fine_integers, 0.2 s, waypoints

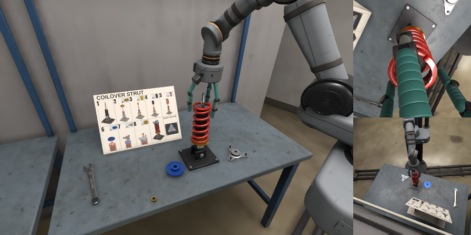R 590 -3 275, 7 1 -100, -58 -81 -5, 96. Base. Camera 156 535 646, 64 -57 -52, -67 -74 0
58957,-323,27527,-29623,9471,-996,9622,0,0,0

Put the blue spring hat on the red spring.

58958,-323,32327,-29627,9473,-1001,9561,1,-12,0
